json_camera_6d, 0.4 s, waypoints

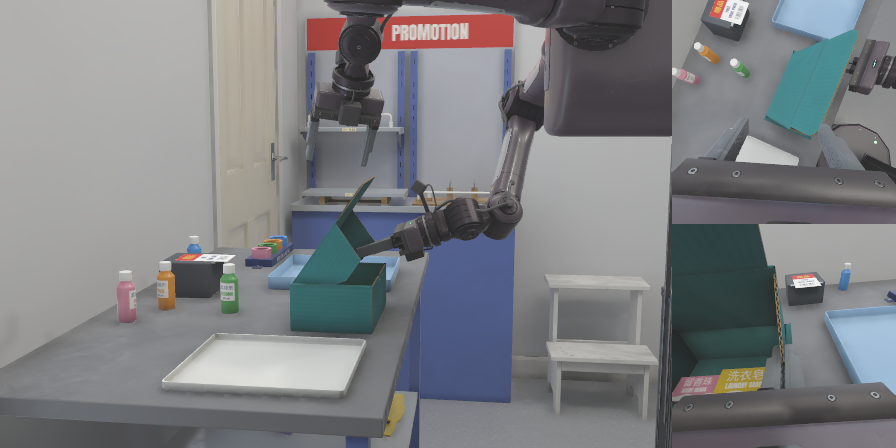R 55 54 1594, -93 30 19, 15 -15 98, 2. L 2 -118 1378, -18 83 53, 98 11 17, 83. Base. Camera 388, -1 -99 -14
{"right": {"position": [0.055, 0.054, 1.594], "rotation": [-0.326, -0.941, -0.093, 0.151, -0.149, 0.977], "gripper": 0.002}, "left": {"position": [0.002, -0.118, 1.378], "rotation": [-0.086, -0.547, 0.833, 0.980, 0.106, 0.170], "gripper": 0.083}, "base": [0.000, 0.000, 0.000]}

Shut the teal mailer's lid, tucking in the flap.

{"right": {"position": [0.054, 0.055, 1.595], "rotation": [-0.328, -0.941, -0.088, 0.150, -0.144, 0.978], "gripper": 0.000}, "left": {"position": [-0.014, -0.095, 1.445], "rotation": [0.131, -0.396, 0.909, 0.991, 0.024, -0.133], "gripper": 0.083}, "base": [0.000, 0.000, 0.000]}
